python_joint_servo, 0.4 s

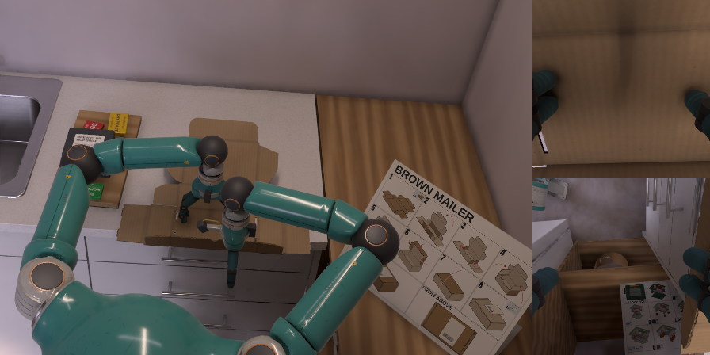R joints 134 57 -80 120 111 -86 72, 388 -52 978, 5 1 -100, 94 33 5, 97, tips 0 -59 146, 12 55 147, -12 55 147. L joints 115 48 -69 90 -85 97 -8, 530 67 928, 1 1 -100, 23 -97 -1, 101, tips 0 60 145, 12 -58 147, -12 -59 147. Torso joints 385. Base. Camera -598 -361 2246, 70 18 -69, 33 -94 9
right.servo_j([2.337, 0.993, -1.394, 2.090, 1.938, -1.493, 1.263])
right.gripper.move(0.097)
right.move_thumb(0.000, -0.059, 0.146)
right.move_index(0.012, 0.055, 0.147)
right.move_middle(-0.012, 0.055, 0.147)
left.servo_j([2.012, 0.833, -1.209, 1.572, -1.475, 1.690, -0.141])
left.gripper.move(0.101)
left.move_thumb(0.000, 0.060, 0.145)
left.move_index(0.012, -0.058, 0.147)
left.move_middle(-0.012, -0.059, 0.147)
torso.move(0.385)
base.move(0.000, 0.000, 0.000)

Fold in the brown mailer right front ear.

right.servo_j([2.277, 1.166, -1.326, 2.051, 2.022, -1.505, 1.074])
right.gripper.move(0.070)
right.move_thumb(0.000, -0.048, 0.146)
right.move_index(0.012, 0.037, 0.147)
right.move_middle(-0.012, 0.039, 0.147)
left.servo_j([1.985, 0.838, -1.217, 1.584, -1.486, 1.661, -0.143])
left.gripper.move(0.086)
left.move_thumb(0.000, 0.058, 0.146)
left.move_index(0.012, -0.057, 0.147)
left.move_middle(-0.012, -0.051, 0.148)
